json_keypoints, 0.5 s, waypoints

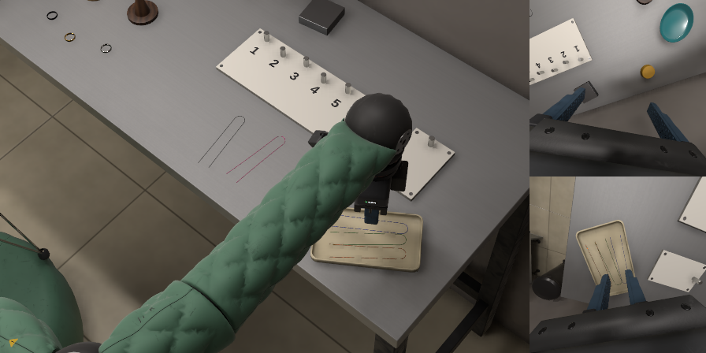R 874 -375 897, 1 0 -100, 42 91 1, 27. L 846 185 1007, 0 0 -100, 0 100 0, 110. Camera 616 -1020 2054, 8 54 -84, 97 -25 -6
{"right": {"points": [873.4, -374.9, 1016.8, 864.1, -395.9, 896.7, 884.0, -353.1, 897.0]}, "left": {"points": [846.0, 184.9, 1126.7, 845.8, 250.2, 1006.9, 845.9, 120.2, 1006.5]}}

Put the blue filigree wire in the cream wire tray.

{"right": {"points": [873.8, -375.2, 1069.2, 861.5, -401.9, 949.0, 886.8, -347.5, 949.3]}, "left": {"points": [846.1, 185.2, 1126.2, 845.9, 250.4, 1006.3, 846.1, 120.4, 1006.1]}}
